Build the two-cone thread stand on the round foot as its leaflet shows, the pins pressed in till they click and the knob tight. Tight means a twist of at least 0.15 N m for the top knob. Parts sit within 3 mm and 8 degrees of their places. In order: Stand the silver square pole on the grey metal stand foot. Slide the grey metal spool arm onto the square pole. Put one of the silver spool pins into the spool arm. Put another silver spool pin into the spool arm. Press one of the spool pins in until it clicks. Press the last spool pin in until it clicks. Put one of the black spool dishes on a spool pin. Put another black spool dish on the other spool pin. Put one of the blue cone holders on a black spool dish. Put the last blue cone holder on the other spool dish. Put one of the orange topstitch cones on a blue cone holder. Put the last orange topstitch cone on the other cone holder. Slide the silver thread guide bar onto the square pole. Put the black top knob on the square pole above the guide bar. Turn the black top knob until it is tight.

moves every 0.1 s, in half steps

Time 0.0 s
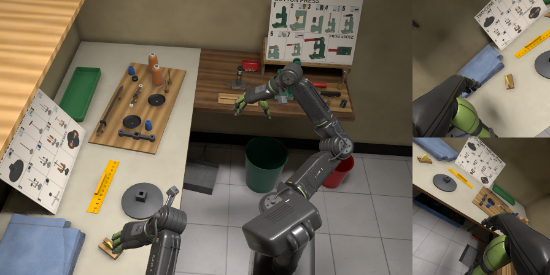C549 R552761503499600499401500517096t515488623i521606624m504606625r487607622l472604602e621760467 L461766376500600499599500484096t515512623i521394624m504394625r487393622l472396602e480735298

R498498499 L499500497
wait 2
Re503498499 L496500498e497494501
Le496492500
R499500497e506494496 Le496490500
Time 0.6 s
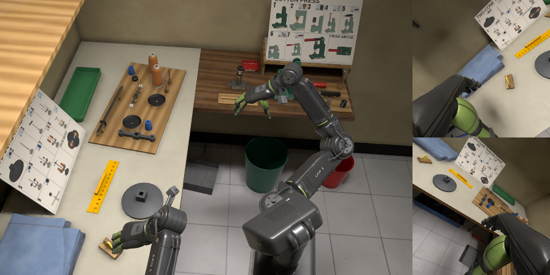C549 R552761503499600499401499517096t515488623i521606624m504606625r487607622l472604602e621759467 L461766376499600499599501484096t515512623i521394624m504394625r487393622l472396602e480734297

Re508492497 Le496488500
Re508490497 Le494486499
Re509488495 Le494484499
Re509486495 L499502497e494482499
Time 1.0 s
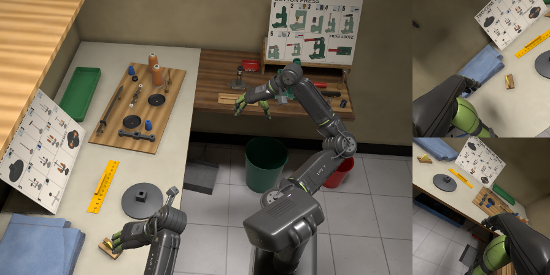C549 R552761503499600499401500517096t515488623i521606624m504606625r487607622l472604602e623757465 L461766376499600499599500484096t515512623i521394624m504394625r487393622l472396602e479731297

Re509486495 L499502497e491482500
Re510482493 Le491480500
Re510480492 Le491478500
Re510480492 Le490478502
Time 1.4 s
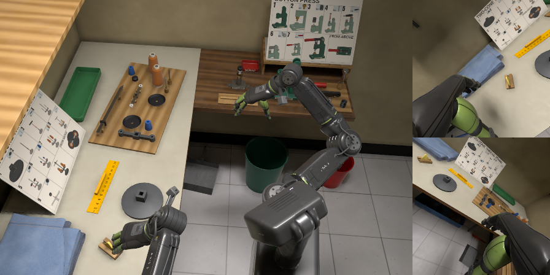C549 R552761503499600499401500517096t515488623i521606624m504606625r487607622l472604602e625753464 L461767376499600499599500484096t515512623i521394624m504394625r487393622l472396602e477727296

Re510480492 Le490476502
Re510478492 Le490476502
Re509476491 Le490476502
Re509474489 Le492476503
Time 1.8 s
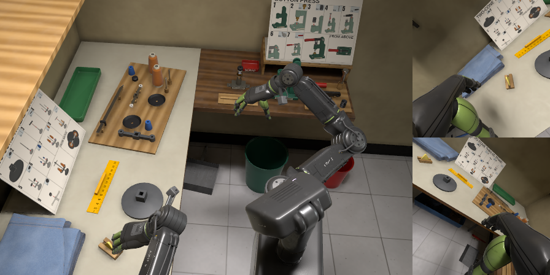C549 R552762503499600499401500517096t515488623i521606624m504606625r487607622l472604602e627748462 L461767376499600499599501484096t515512623i521394624m504394625r487393622l472396602e475722296

Re509476491 Le492478503
Re508476493 Le492478503
Re506476492 Le492478503
Re506476492 Le492478503
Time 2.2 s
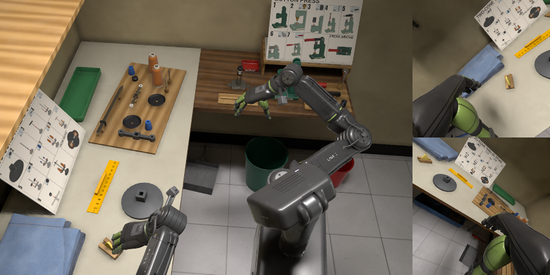C549 R552762503499600499401499517096t515488623i521606624m504606625r487607622l472604602e629743460 L461767376499600499599500484096t515512623i521394624m504394625r487393622l472396602e473717296

Re506474492 Le491478505
R501498498503500499500e506472492 L501498498e493476506
Re506474492 Le493480506
Re505474494 Le493482506
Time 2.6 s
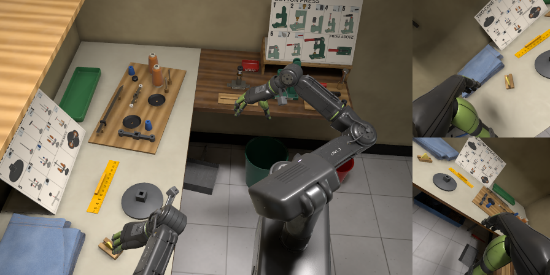C549 R552762503500600499401500517096t515488623i521606624m504606625r487607622l472604602e631737458 L461767376499600499599500484096t515512623i521394624m504394625r487393622l472396602e472712297

R499496497e502474495 Le493480506
Re502474495 Le493480506
R501496498500500500500e502478495 Le496482505
Re502482496 L501498498e496488505
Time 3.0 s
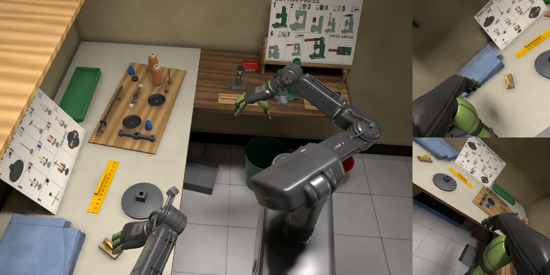C549 R552761503500600499401500517096t515488623i521606624m504606625r487607622l472604602e632731456 L461767376499600499599500484096t515512623i521394624m504394625r487393622l472396602e470708298

Le497490503
hold
Re500492500 Le499494502
Re500492500 L501496498e499494502
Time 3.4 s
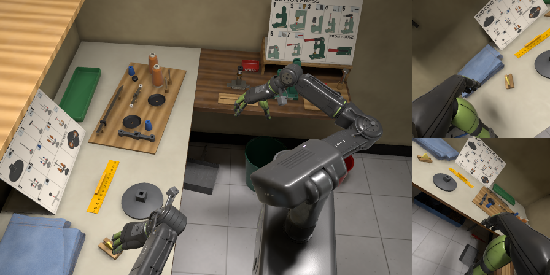C549 R552762503500600499401500517096t515488623i521606624m504606625r487607622l472604602e632729456 L461767376499600499599500484096t515512623i521394624m504394625r487393622l472396602e470707298

Le498496504
hold
hold
hold
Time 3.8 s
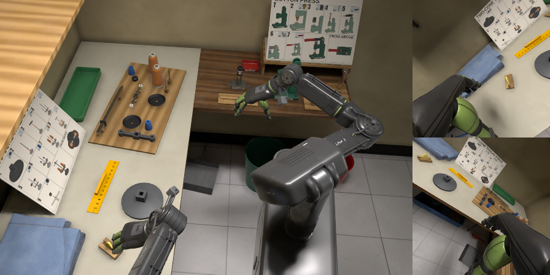C549 R552761503499600499401500517096t515488623i521606624m504606625r487607622l472604602e632728455 L461767376499600499599501484096t515512623i521394624m504394625r487393622l472396602e470706298

hold
R493508515500508500500t500505501i500495501m500494500r500494500l500496502 L500474496
R486524531500516500500t500512501i500488501m500488500r500488500l500491505 L499450488
R479538547500524500500t500512501i500486501m500488500r500488500l500493504 L497432468
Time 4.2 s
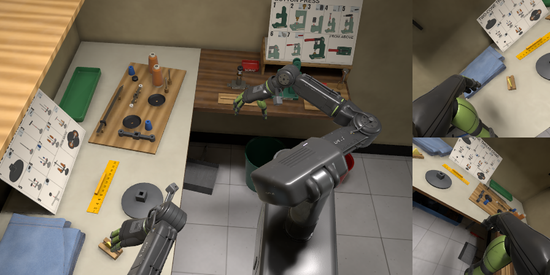C549 R550765508499600499403500525085t515497624i521596626m504597625r488597622l472598606e631728457 L461760375499600499599500484096t515512623i521394624m504394625r487393622l472396602e470704297

R472546557502530501500t500512500i500489500m500488500r500488500l501494503 L498426446
R463552558503532499500t500512500i500489500m500488500r500488500l501490503 L498422431e525462426
R456556553503534499500t500512500i500489500m500488500r500488500l500489502 L498424422e531466422
R453560551502536501500t500512500i500489500m500488500r500488500l500489501 L499426420e535474419
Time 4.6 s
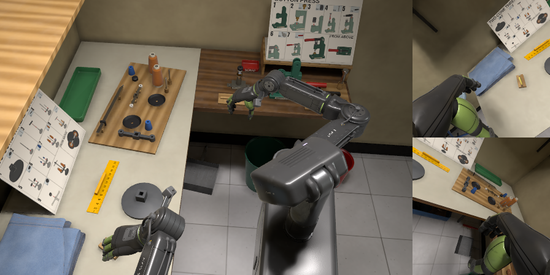C549 R541778521500600499412501548055t515511624i521581626m504582625r488582622l473585609e624727465 L461743360499600500599501484096t515512623i521394624m504394625r487393622l472396602e476697281

R449558549502536501500t500501500i500500499m500499500r500495500l500493500 L501430419e538482421
R449556545502534501500t500509499i500496499m500498499r500495500l500494500 L503434416e543486419
R454550538502530501500t500502500i500496500m500495500r500497500l500495500 L507440411
R467536529502522501500t500504500m500495500l500497500e459508532 L513448407
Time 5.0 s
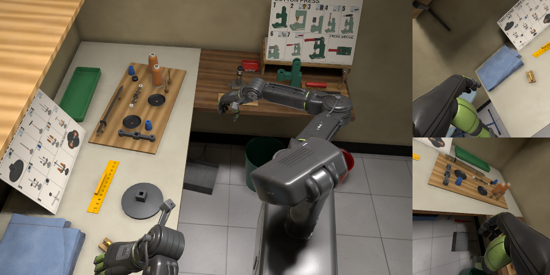C549 R532789529500600498425501566044t515518624i521577625m504578625r488576622l472578609e614726475 L462731344500600500599500484096t515512623i521394624m504394625r487393622l472396602e486694263

R478524521503516499500t500501500i500499500m500500501 L516452402
R489510510t501516497i500493499m500497499 L520460402
R496502500502502501500t500501500i500499500m500499500 L525466401501500498500
Rt500507499i500495500m500496499 L525470406
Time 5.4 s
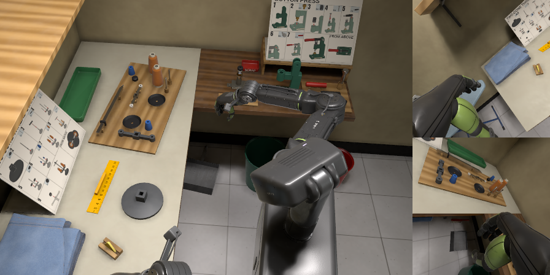C549 R528793532500600499430500571033t515525623i521572625m504574625r488575622l472577609e610727478 L468722320500600501599500484096t515512623i521394624m504394625r487393622l472396602e499699246

Rt499493501i500503500m500500501 L521474415
L515480434
Rt500494501i500503500m500501500 L510486454
R500498500 L504492476
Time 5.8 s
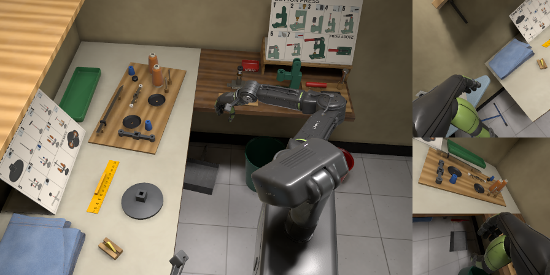C549 R529793532500600500430500571039t515520624i521574625m504574625r488575622l472577609e610727478 L471718308500600501599500484096t515512623i521394624m504394625r487393622l472396602e509704237

hold
hold
hold
hold
hold
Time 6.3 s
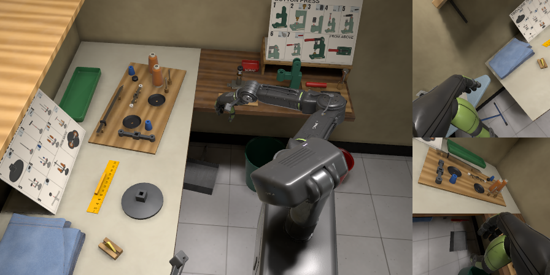C549 R529793532500600500430500571040t515519624i521574625m504574625r488575622l472577609e610727478 L471718308501600500599499484096t515512623i521394624m504394625r487393622l472396602e510705237

R500496496 L500500496
R500494496 L498498495
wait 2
L501500498
hold
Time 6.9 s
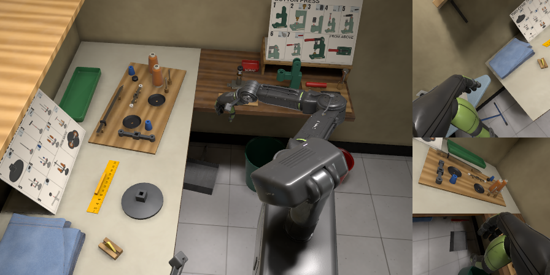C549 R529792532500600500430500571040t515519624i521574625m504574625r488575622l472577609e610727478 L471718307501600500599499484096t515512623i521394624m504394625r487393622l472396602e510705237

B499498502
B497493508
B493485517
B490477526
